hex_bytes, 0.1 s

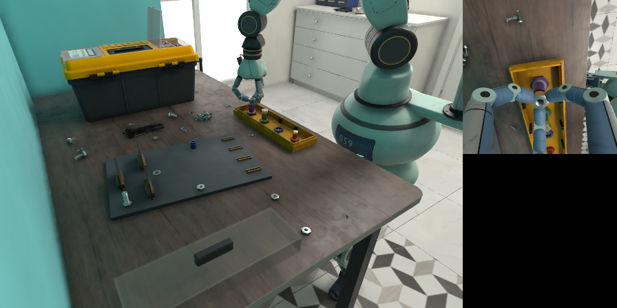R 65 398 972, 1 100 2, 99 -1 -11, 20, tips 0 -18 132, 16 9 133, -15 8 132. Base. Camera 453, -1 53 85, 100 1 0

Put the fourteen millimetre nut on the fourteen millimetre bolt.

8008008007F48056B1CEE800800800800800800800800800800800800
